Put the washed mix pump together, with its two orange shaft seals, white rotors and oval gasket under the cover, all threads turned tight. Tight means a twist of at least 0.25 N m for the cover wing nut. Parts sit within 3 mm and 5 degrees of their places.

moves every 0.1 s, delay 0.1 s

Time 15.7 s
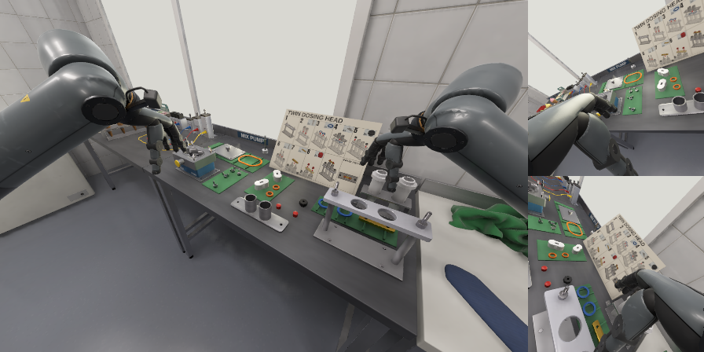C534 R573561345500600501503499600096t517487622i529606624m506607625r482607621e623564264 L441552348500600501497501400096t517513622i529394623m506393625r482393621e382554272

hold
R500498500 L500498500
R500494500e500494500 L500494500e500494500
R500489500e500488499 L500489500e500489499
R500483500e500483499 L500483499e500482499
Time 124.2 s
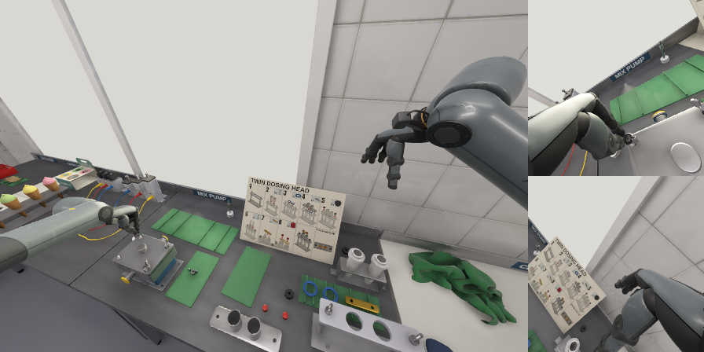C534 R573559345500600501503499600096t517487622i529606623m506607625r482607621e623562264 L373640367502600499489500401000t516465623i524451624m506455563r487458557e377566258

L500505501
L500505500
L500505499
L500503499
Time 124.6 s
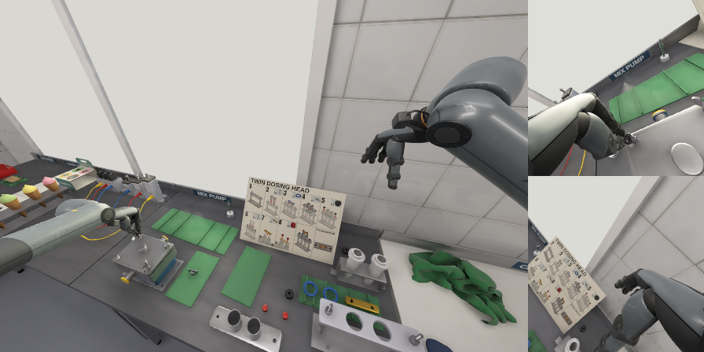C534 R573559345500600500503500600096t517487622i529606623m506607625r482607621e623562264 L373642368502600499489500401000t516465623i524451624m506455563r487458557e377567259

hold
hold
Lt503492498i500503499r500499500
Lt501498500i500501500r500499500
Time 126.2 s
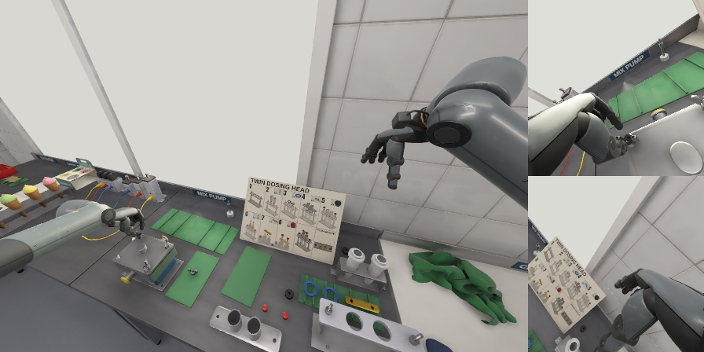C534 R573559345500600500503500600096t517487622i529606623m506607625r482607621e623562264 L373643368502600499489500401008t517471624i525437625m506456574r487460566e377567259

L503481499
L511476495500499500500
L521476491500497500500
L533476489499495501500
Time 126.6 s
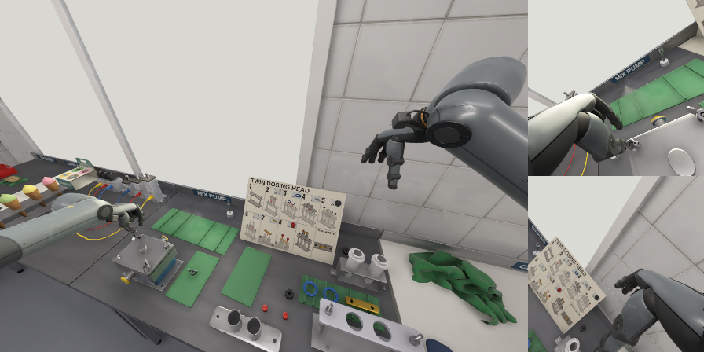C534 R573559345501600500503500600096t517487622i529606623m506607625r482607621e623562263 L377635366502600499490500401007t517470624i525437625m506456575r487460566e376563257

L542479488499493501500
L546485488498491501500
L548490488498491501500
L550496489499491501500
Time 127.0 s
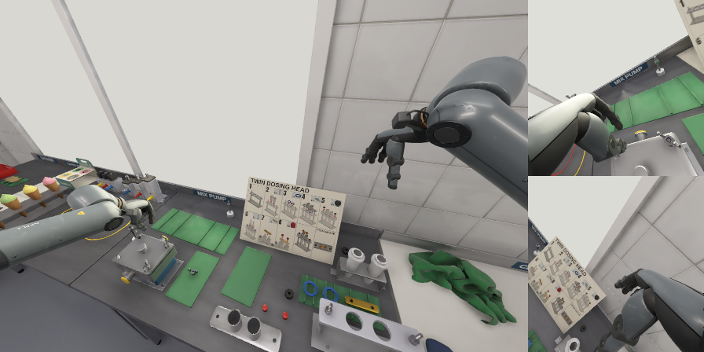C534 R573559345500600500503500600096t517487622i529606623m506607625r482607621e623562264 L394627361500600497501497400007t517470624i525437625m506456575r487460566e375556252

L550503489499491501500
L548511489498491501500
L545518488498491501500
L540527487498491501500
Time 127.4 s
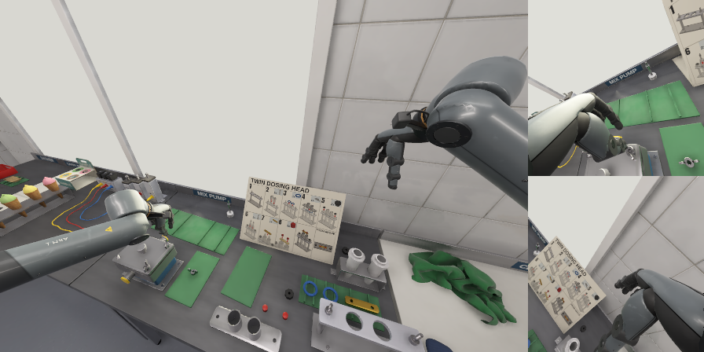C534 R573559345501600500503499600096t517487622i529606623m506607625r482607621e623562264 L418630355498600495516495401007t517470624i525437625m506456575r487460566e376564256

L533535485498491501500
L523542483498491501500
L513544483499492501500
L504545484499493501500
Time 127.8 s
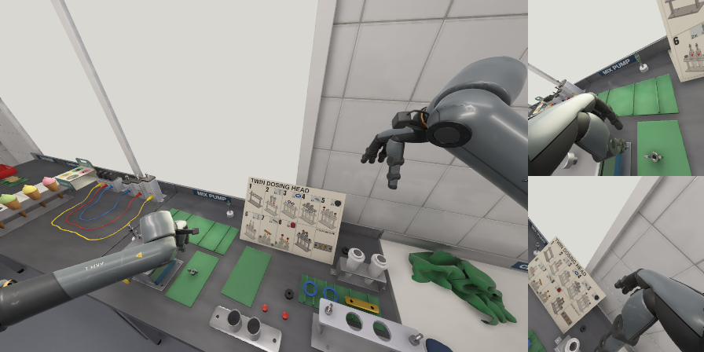C534 R573559345500600500503500600096t517487622i529606623m506607625r482607621e623562264 L428645349497600492528493404007t517470624i525437625m506456575r487460566e378576259

L499542487499494500500
L497534491e504514496
L498523495e503508499
L499511499500500500500e502504500
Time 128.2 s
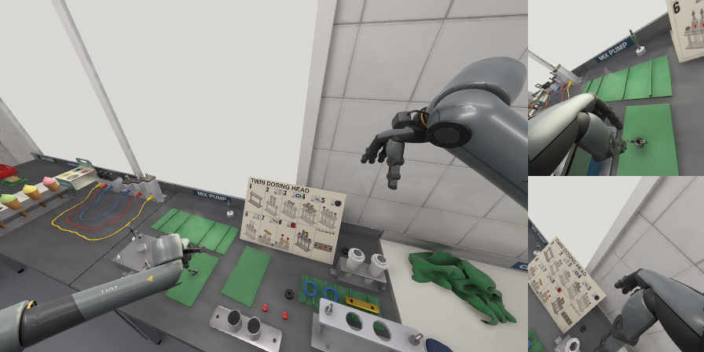C534 R573559345500600500503500600096t517487622i529606623m506607625r482607621e623562264 L428661345498600491534492406007t517470624i525437625m506456575r487460566e381585257

Le501501501
hold
hold
L499509500500500501500t500502500i500498500
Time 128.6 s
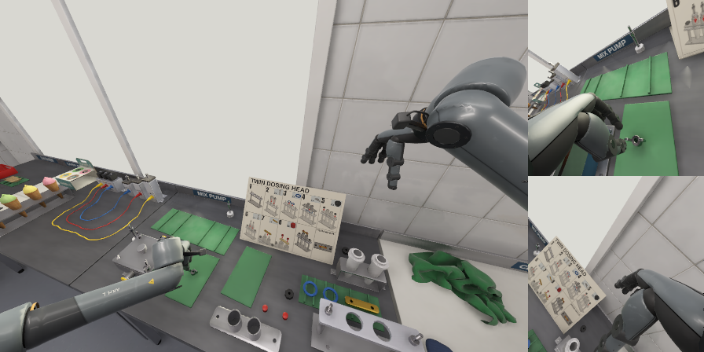C534 R573559345500600500503500600096t517487622i529606623m506607625r482607621e623562264 L428663345498600491534492406007t517470624i525437625m506456575r487460566e382586258

L498518500
L498521500i500499500
L499517500
L500510499
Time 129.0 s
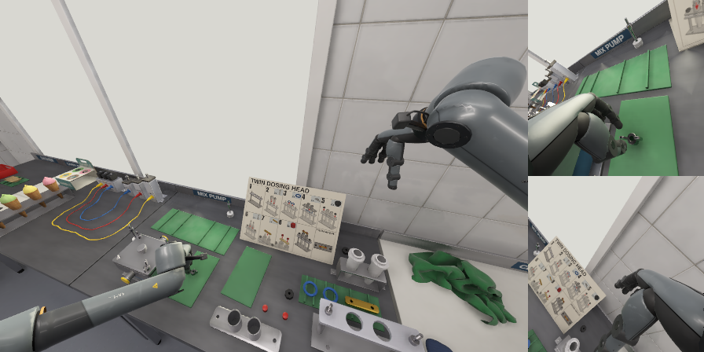C534 R573559345500600500503500600096t517487622i529606623m506607625r482607621e623562263 L427670345497600491534492406009t517471624i525436625m506456575r487460566e383589258

hold
hold
Lt500497500i500502500
Lt500494500i499504500
Li500505500
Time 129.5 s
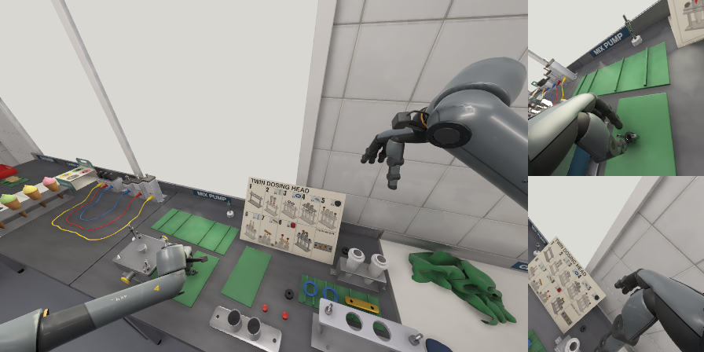C534 R573559345500600500503499600096t517487622i529606623m506607625r482607621e623562264 L427671345497600491534492406006t517469624i525438625m506456575r487460566e384591258

Lt500495500i499505500
Lt500495500i499505500
Lt500495500i499505500
Lt500495500i499505500
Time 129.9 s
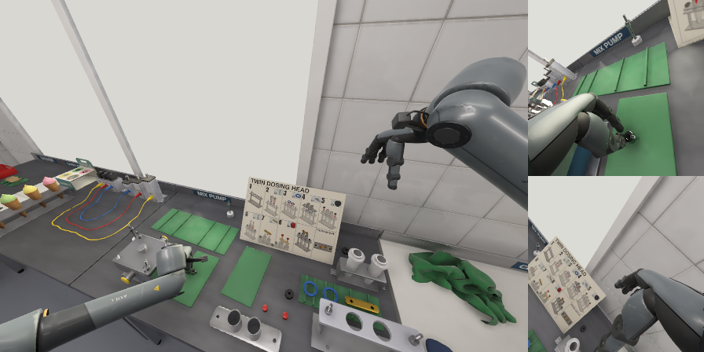C534 R573559345500600500503500600096t517487622i529606623m506607625r482607621e623562264 L427671345497600491534492406000t517464624i524443625m506456575r487460566e384591258

Lt500498500i499506500
Lt501496498i500504498
Lt501492497i499507496m500500498r500500498
Lt502488496i500509495m500500497r500500497
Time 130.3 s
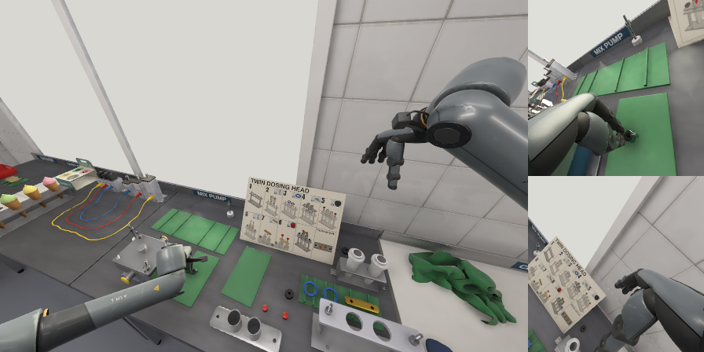C534 R573559345500600500503500600096t517487622i529606623m506607625r482607621e623562264 L427671345497600491534492406000t516462624i524446625m506456575r487460566e384591258

Lt501490497m500500497
L500498500t502491497m500500497r500500497
L501489501t502492497m500500497r500500497
L503477502m500500497
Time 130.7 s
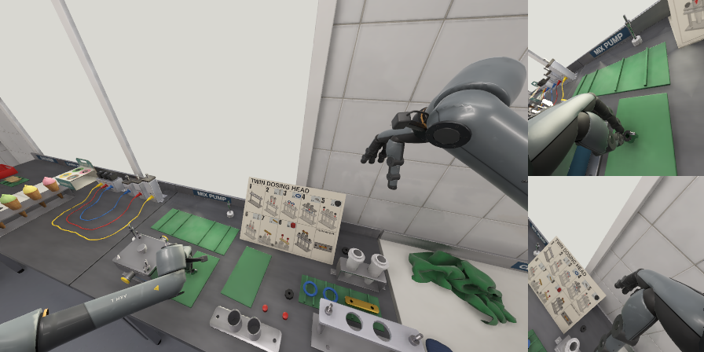C534 R573559345500600500503500600096t517487622i529606623m506607625r482607621e623562263 L427671345497600491535492406000t516460623i524446624m506456571r487459563e384591257

L506464503500502500500m500500497r500500497
L505456503500504500500
L499452504500506500500m500500497r500499497e489469501
L490453503499508500500e487461497
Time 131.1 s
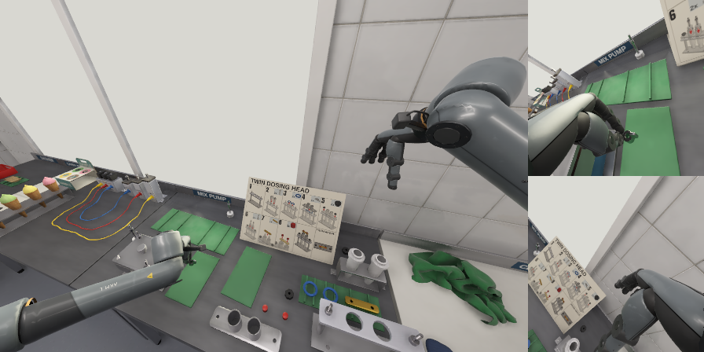C534 R573559345500600500503500600096t517487622i529606623m506607625r482607621e623562264 L428652346496600491529493405000t516460623i524446624m506456567r487459559e380581258

L478457502499510500500m500500497r500499498
L468463501500510500500
L459469500500511500500
L455475499500512500500
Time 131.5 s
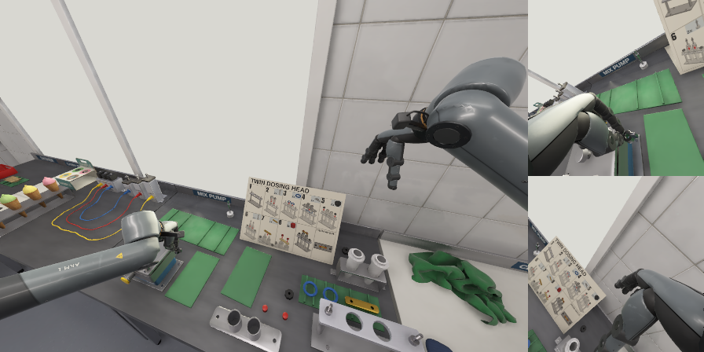C534 R573559345500600500503500600096t517487622i529606623m506607625r482607621e623562263 L418637346495600492517493402000t516460623i524446624m506456564r487458557e375566254

L453481499499512500500
L450486500499513499500
L449491500500513499500
L449494500500513500500
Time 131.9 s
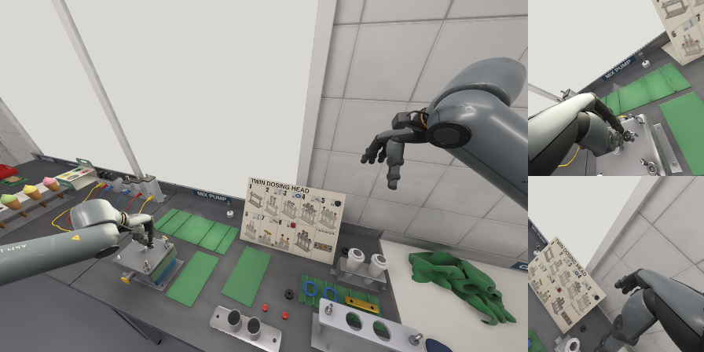C534 R573559345500600500503499600096t517487622i529606623m506607625r482607621e623562264 L397630346494599492498492400000t516460623i524446624m506456564r487458557e375547246

L449499499500514500500
L450502500500515500500
L458506500500512500500
L467509501500509500500
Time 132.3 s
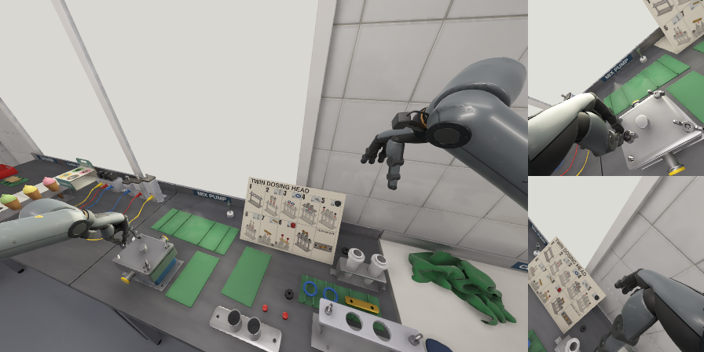C534 R573559345500600501503499600096t517487622i529606623m506607625r482607621e623562264 L375630346492600494478493403000t516460623i524446624m506456564r487458557e376542245

L478512500499506501500
L488511500
L496507499
hold
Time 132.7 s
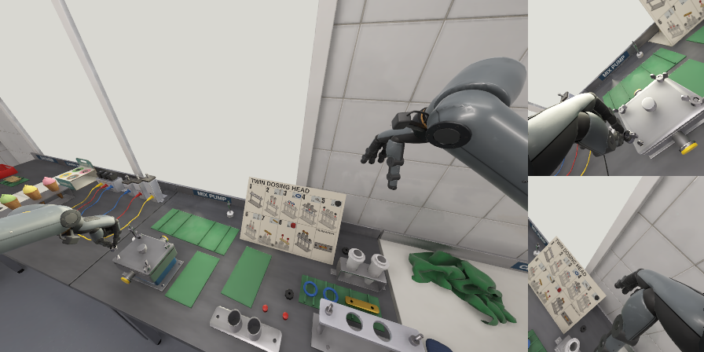C534 R573559345500600500503500600096t517487622i529606623m506607625r482607621e623562263 L367635346492599494471492405000t516460623i524446624m506456564r487458557e375547246

hold
hold
L499504497502500497500
L498507495504500494500
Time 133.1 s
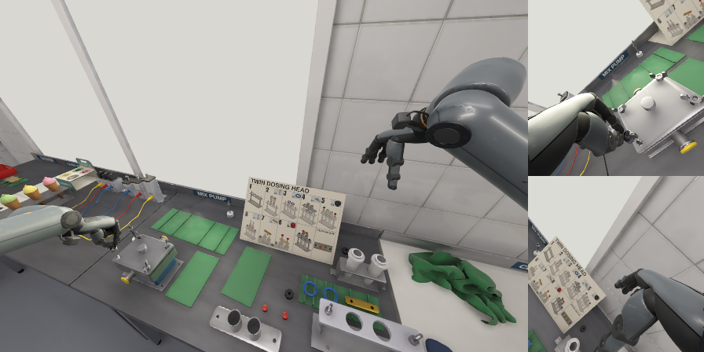C534 R573559345500600500503500600096t517487622i529606623m506607625r482607621e623562263 L367635346493600495471494405000t516460623i524446624m506456564r487458557e375547246

L498508493505500493500
L498508494505500494500
L498508497504500496500
L500507500502500497500
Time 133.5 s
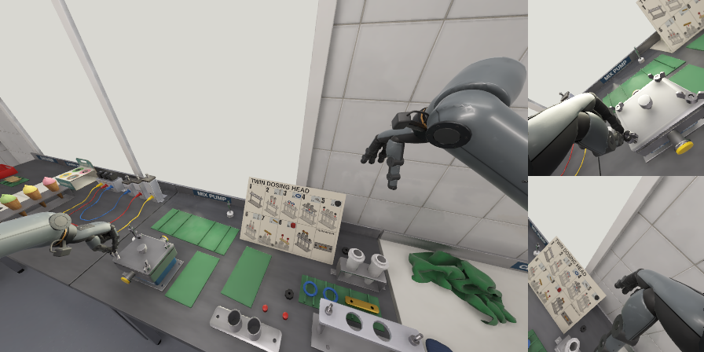C534 R573559345500600501503499600096t517487622i529606623m506607625r482607621e623562264 L366639344501600502471503404000t516460623i524446624m506456564r487458557e375548245

L500504501
hold
Lt503492497i499510496m500499499r500499499
hold
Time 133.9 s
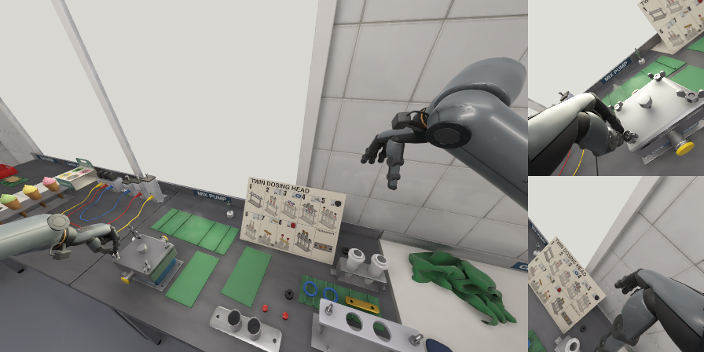C534 R573559345500600500503500600096t517487622i529606623m506607625r482607621e623562263 L366640344503600503471503404000t516460623i524446624m506456564r487458557e374549245

hold
L500502500
L500505501
L500506502
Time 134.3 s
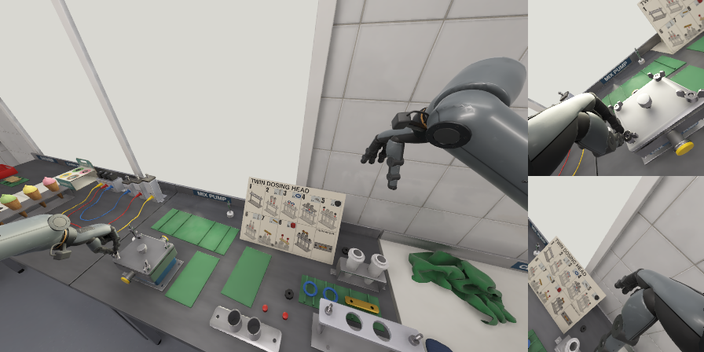C534 R573559345500600500503499600096t517487622i529606623m506607625r482607621e623562264 L366641345503600503471503404000t516460623i524447624m506455563r486457556e374550246

L500505501
L500505499
L500506499
L500499500
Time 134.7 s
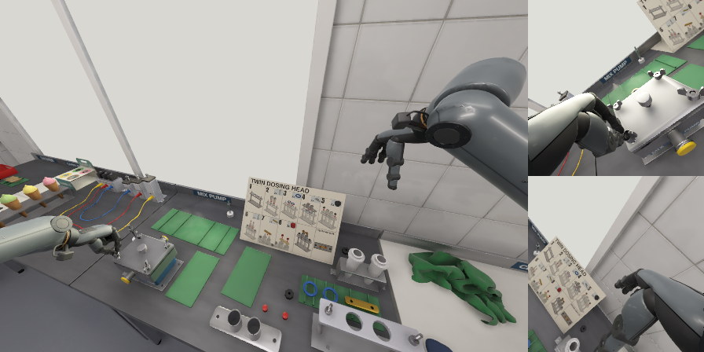C534 R573559345500600501503499600096t517487622i529606623m506607625r482607621e623562264 L366642345502600503471504404000t516460622i524447624m506455563r486457556e374552246

hold
L500500500
hold
hold
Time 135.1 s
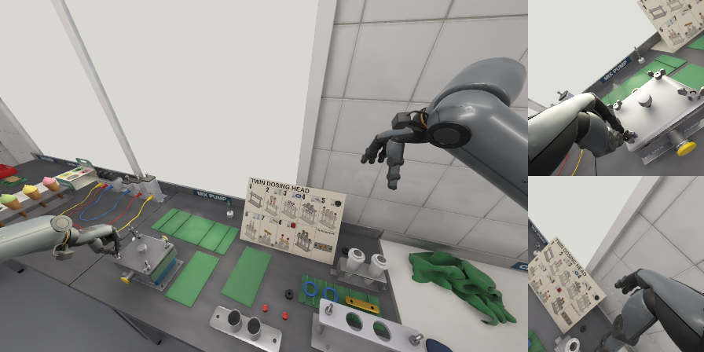C534 R573559345501600500503500600096t517487622i529606623m506607625r482607621e623562263 L366642345503600503471503404000t516460622i524447624m506455563r486457556e374551246

hold
L500493500
L500488500
L500487501
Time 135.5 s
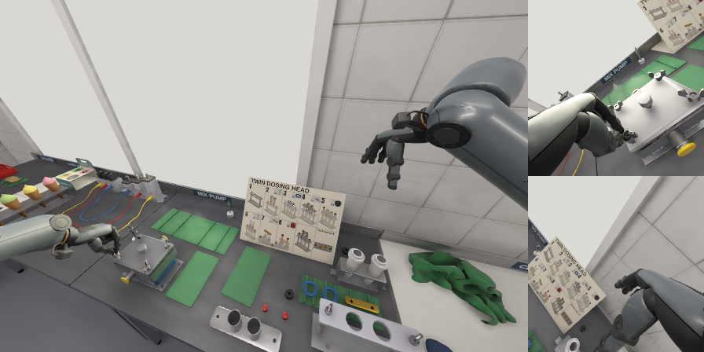C534 R573559345500600500503500600096t517487622i529606623m506607625r482607621e623562263 L366640345503600503471504404000t516460622i524447624m506455563r486457556e374551246

L500490501
L500493501
hold
hold
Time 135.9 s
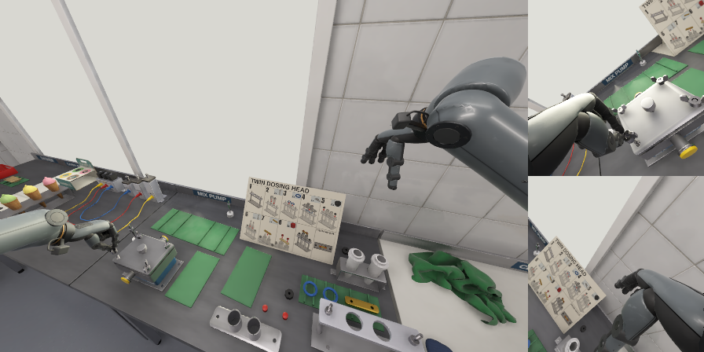C534 R573559345500600500503500600096t517487622i529606623m506607625r482607621e623562263 L366637345503600503471503404000t516460622i524447624m506455563r486457556e374548245

hold
L501504496504501501500
L502507493506500502500
L501508495505500502500
L501507499
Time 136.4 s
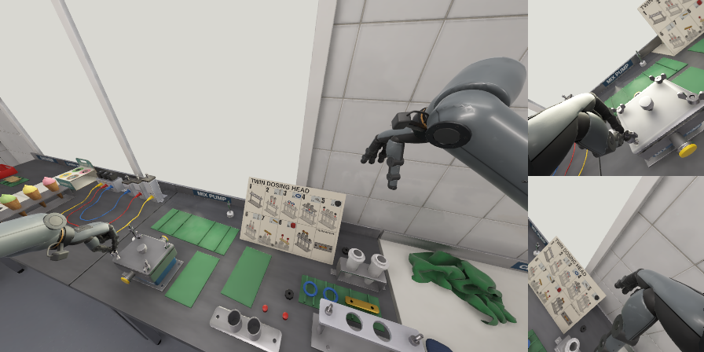C534 R573559345500600500503500600096t517487622i529606623m506607625r482607621e623562263 L366638344501600507471507405000t516460622i524447624m506455563r486457556e375547244

L500505501
hold
hold
L500499499
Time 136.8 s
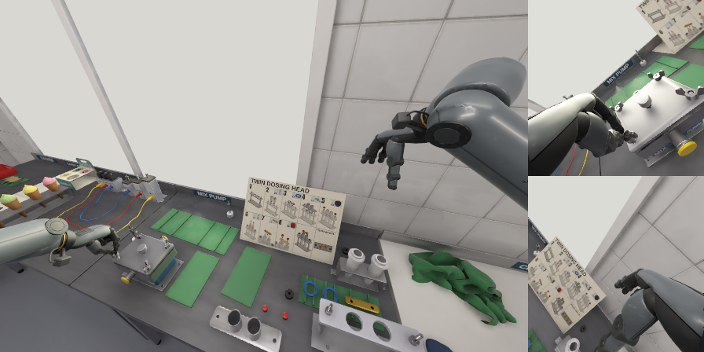C534 R573559345500600500503500600096t517487622i529606623m506607625r482607621e623562263 L367641344500600509470509405000t516460622i524447624m506455563r486457556e375548244

Lt504492498
hold
hold
L500502502
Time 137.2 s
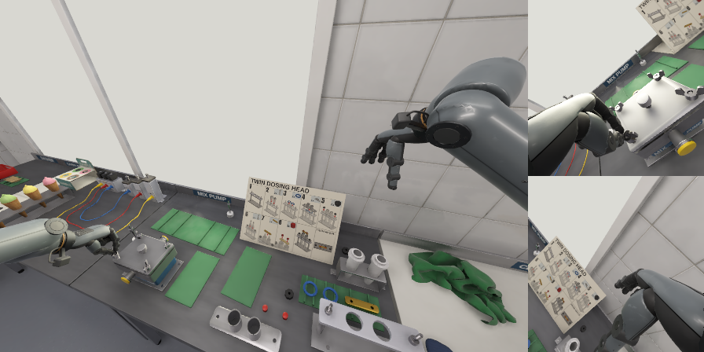C534 R573559345500600501503499600096t517487622i529606623m506607625r482607621e623562264 L366640344500600509470509405000t517460623i524447624m506455563r486457556e374548244

L499504503
L499505502
L499505501
L500506500
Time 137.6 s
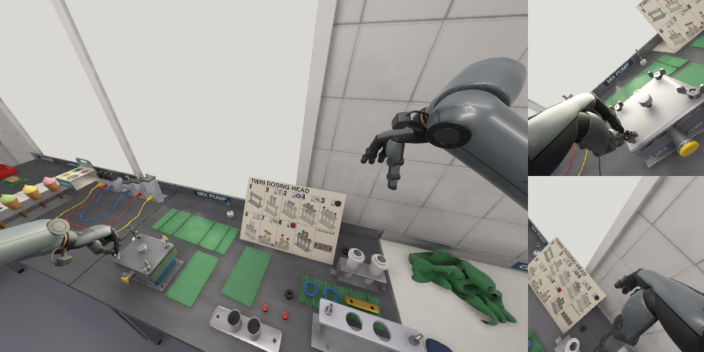C534 R573559345500600500503500600096t517487622i529606623m506607625r482607621e623562263 L366642345500600509470509405000t517460623i524447624m506455563r486457556e374549245

L500505499
L500502499501500501500
hold
hold
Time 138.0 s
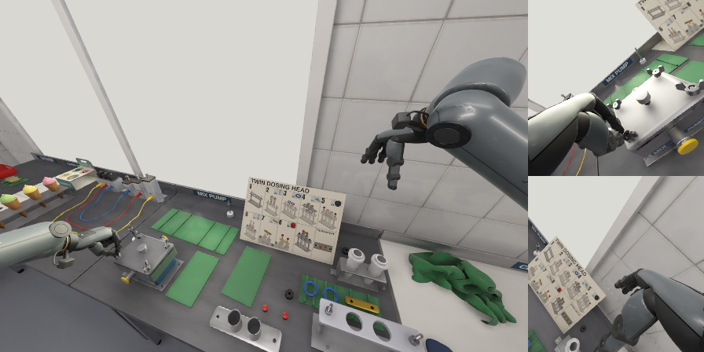C534 R573559345501600500503500600096t517487622i529606623m506607625r482607621e623562263 L366644345500599510470510405000t517460623i524447624m506455563r486457556e374551245

Lt502494499i500506498
L500500500t501499500i500502500
Lt500501500i500499500
Lt500502500
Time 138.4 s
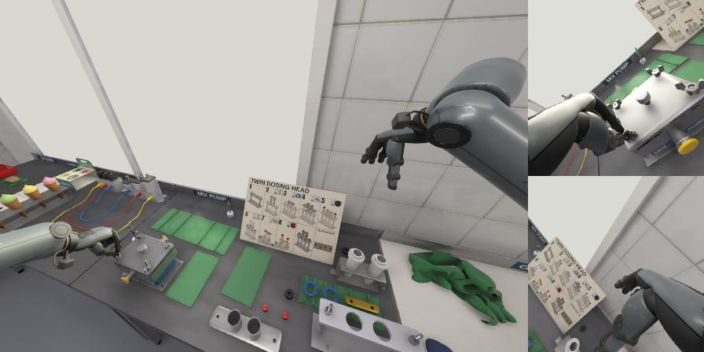C534 R573559345500600500503500600096t517487622i529606623m506607625r482607621e623562263 L366644345500599510470510405000t517461623i524446625m506455563r486457556e374551245

Li500498499
Lt500502500i500497500
Lt501506500i501494500m500501503r500501503
Lm500500506r500501505
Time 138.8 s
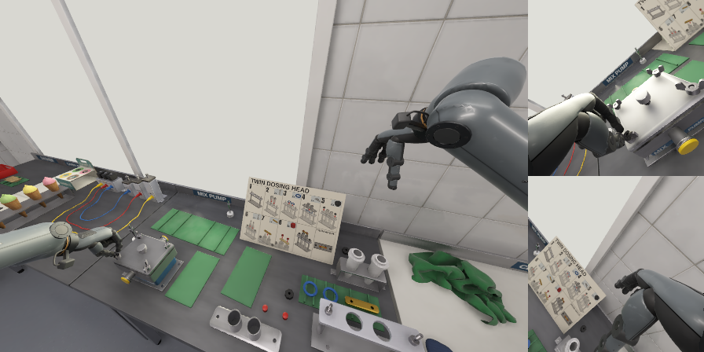C534 R573559345500600500503500600096t517487622i529606623m506607625r482607621e623562263 L366644345500599510470510405000t516463624i524444624m506455563r486457556e374551245

Li500496500m500500506r500501505
Lt500502500m500500506r500501505
Lm500500505r500501505
Lm500501505r500501505
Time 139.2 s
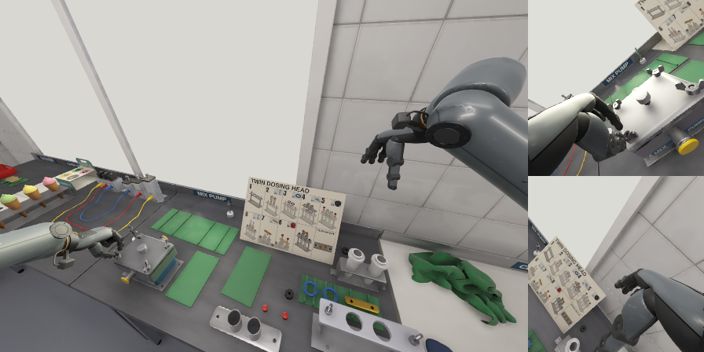C534 R573559345500600500503500600096t517487622i529606623m506607625r482607621e623562263 L366644345500599510470510405005t517469623i525438624m506456571r487459563e374551245

L500497500t500501500
L500490500
L500484500
L501483500
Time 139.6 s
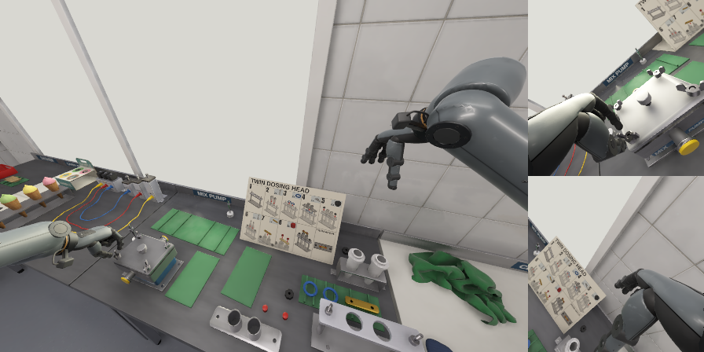C534 R573559345501600500503500600096t517487622i529606623m506607625r482607621e623562263 L366642345500599510470510405006t517469623i525438624m506456575r487460567e374549244

L501487500
L500493500
L500498500
hold
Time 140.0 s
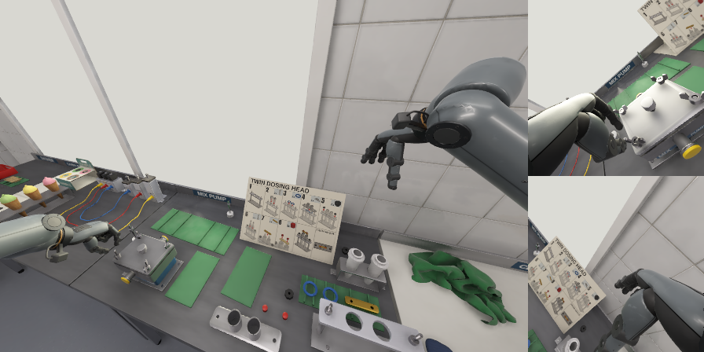C534 R573559345500600500503499600096t517487622i529606623m506607625r482607621e623562264 L366637345499599510470510405006t517470623i525438624m506456575r487460567e375545244

hold
Lt501499500i500498501
Lt520496500i502481502m500499510r500500503
Lt541475490i504454496m500483537r500498522
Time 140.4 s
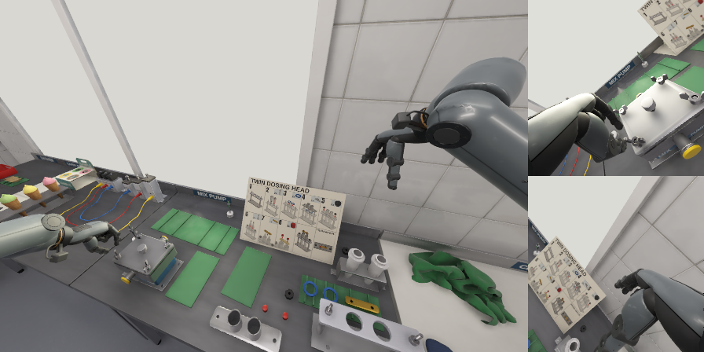C534 R573559345500600500503500600096t517487622i529606623m506607625r482607621e623562263 L366637345500599510470510405006t518469624i525436625m506457575r487460567e375545244

Lt547457474i507437482m500436548r498465550
Lt529445460i506444473m500403522r493413538
Lt501449460i503470481m500411487r492405507
Lt488468475i501488490
